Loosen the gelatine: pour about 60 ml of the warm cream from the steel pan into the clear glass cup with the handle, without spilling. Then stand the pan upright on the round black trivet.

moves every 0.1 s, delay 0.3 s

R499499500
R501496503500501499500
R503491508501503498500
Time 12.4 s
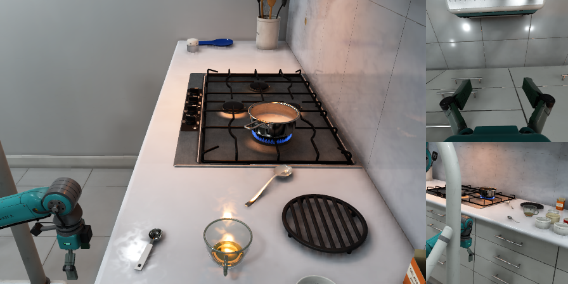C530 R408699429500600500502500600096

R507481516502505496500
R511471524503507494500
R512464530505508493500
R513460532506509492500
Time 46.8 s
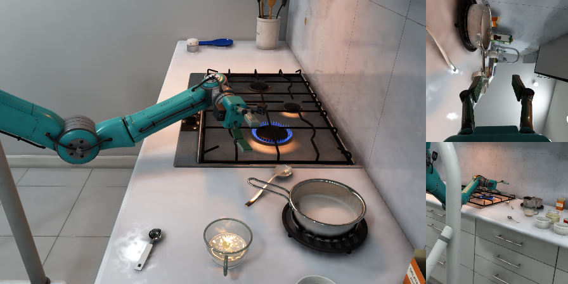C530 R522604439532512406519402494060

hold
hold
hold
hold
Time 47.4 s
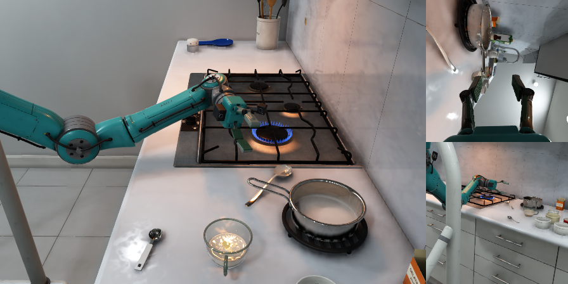C530 R522604439532512406519402494060

done
